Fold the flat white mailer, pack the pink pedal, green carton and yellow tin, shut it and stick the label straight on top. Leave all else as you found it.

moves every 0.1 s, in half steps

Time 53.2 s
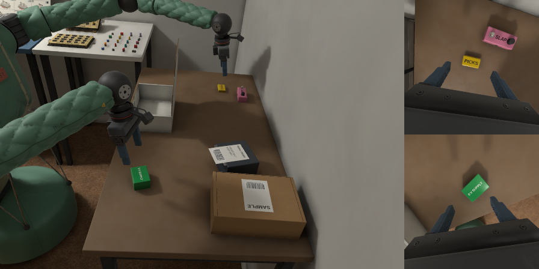C537 R464653422517599496479500402080e367616335 L543652578517598500503500400090e421595639

hold
R500500500
R500498500 L498498501
hold
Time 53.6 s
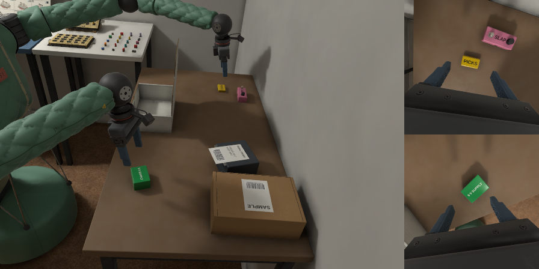C537 R464653422516599496479500402080e367616335 L543653578517598501503500400090e421596639

hold
hold
R503500497500524500500 L496540502500502500500
R508502494500550500500 L497580503500504500494
R513504494499560498500 L500600504e518556487
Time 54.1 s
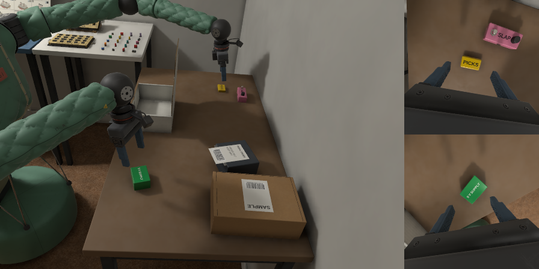C537 R465654421516599494463500407080e368616336 L543661578517598500501500400090e422600639

R512502492499562498500 L500590504500502500490e514546487
R507502490500562500500 L498560501
R505500491500560500500 L496530502499500498476
R507502492500560500500 L496508502
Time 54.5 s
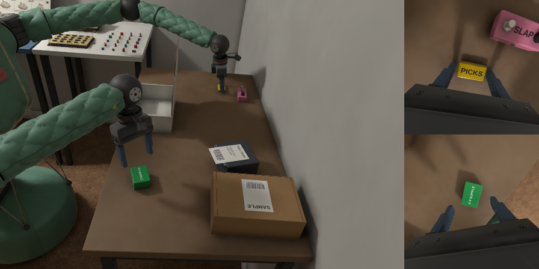C537 R468655419511599487426500433080e372616338 L543675578517598500500500400059e423606640

R508506494500558500497e530498517
R507530497499550498500
R505554496499538498494 L498500501500500500496
R501576497500522500500
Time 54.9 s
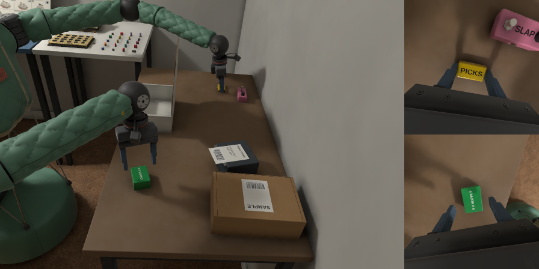C537 R469662418506598484406500465074e375618340 L543675578518598500501500400059e422606640

R500578500500508500496
R499558503
R499530503500498500476
R497508503
